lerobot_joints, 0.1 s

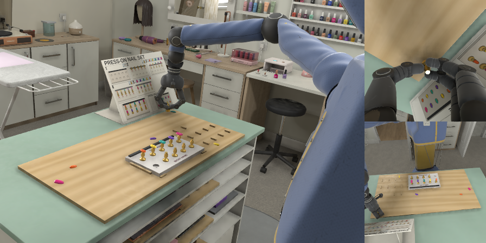R joints 110 50 -125 72 -72 18 84, 875 -595 840, 5 2 -100, 89 45 5, 1, tips 0 -13 159, 15 10 160, -15 9 160. Torso joints 570. Base. Camera 88 861 1443, 41 -83 -37, -88 -47 9
{"j1.pos": 110.1, "j2.pos": 50.3, "j3.pos": -125.3, "j4.pos": 71.6, "j5.pos": -72.2, "j6.pos": 18.3, "j7.pos": 84.1, "grip.pos": 0, "thumb_x.pos": 0.0, "thumb_y.pos": -13.4, "thumb_z.pos": 158.5, "index_x.pos": 15.2, "index_y.pos": 9.8, "index_z.pos": 160.2, "middle_x.pos": -15.2, "middle_y.pos": 9.5, "middle_z.pos": 159.9, "t1.pos": 570.2, "forward.pos": 0.0, "left.pos": 0.0, "turn_left.pos": 0.0}

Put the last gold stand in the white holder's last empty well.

{"j1.pos": 114.0, "j2.pos": 50.9, "j3.pos": -125.0, "j4.pos": 77.2, "j5.pos": -74.6, "j6.pos": 18.1, "j7.pos": 87.2, "grip.pos": 0, "thumb_x.pos": 0.0, "thumb_y.pos": -12.0, "thumb_z.pos": 157.9, "index_x.pos": 15.2, "index_y.pos": 8.2, "index_z.pos": 159.5, "middle_x.pos": -15.2, "middle_y.pos": 8.6, "middle_z.pos": 159.8, "t1.pos": 571.1, "forward.pos": 0.0, "left.pos": -0.1, "turn_left.pos": 0.0}
